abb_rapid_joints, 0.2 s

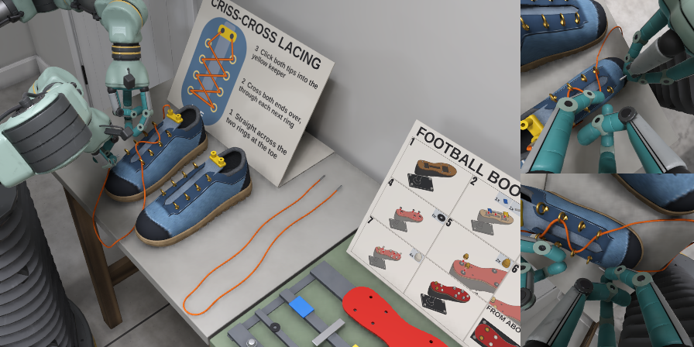R joints 123 18 -114 125 -110 62 65, 427 6 95, 29 23 -93, -85 -39 -36, 7, tips 0 24 113, 6 1 144, -5 1 144. L joints 99 33 -89 95 -88 90 -120, 477 51 120, -16 -45 -88, -87 -35 34, 21, tips 0 -28 100, 12 -7 146, -12 -7 146. Torso joints 204. Base. Camera 423 -1026 1000, 22 68 -70, 95 -31 0
T_ROB_R: MoveAbsJ [122.8,17.8,-114.3,124.5,-109.5,62.2,65.1], vmax, fine, tool0;
T_ROB_R: g_MoveTo 7.5;
T_ROB_R: Set_thumb [0.0,24.3,113.3];
T_ROB_R: Set_index [5.6,1.2,143.7];
T_ROB_R: Set_middle [-4.9,1.4,143.5];
T_ROB_L: MoveAbsJ [99.1,32.8,-89.1,95.5,-87.6,90.2,-119.7], vmax, fine, tool0;
T_ROB_L: g_MoveTo 21.1;
T_ROB_L: Set_thumb [0.0,-28.2,100.2];
T_ROB_L: Set_index [12.0,-6.5,146.4];
T_ROB_L: Set_middle [-12.1,-6.7,146.3];
Set_torso [204.2];
Set_base [0.0,0.0,0.0];

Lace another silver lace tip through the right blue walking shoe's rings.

T_ROB_R: MoveAbsJ [122.2,16.4,-114.0,121.9,-108.8,62.1,63.9], vmax, fine, tool0;
T_ROB_R: g_MoveTo 14.2;
T_ROB_R: Set_thumb [0.0,24.1,112.5];
T_ROB_R: Set_index [-9.8,0.2,135.5];
T_ROB_R: Set_middle [11.2,-1.6,133.4];
T_ROB_L: g_MoveTo 20.6;
T_ROB_L: Set_thumb [0.0,-28.2,101.7];
T_ROB_L: Set_index [12.6,-6.6,146.5];
T_ROB_L: Set_middle [-12.3,-6.6,146.4];
Set_base [0.0,0.2,0.0];
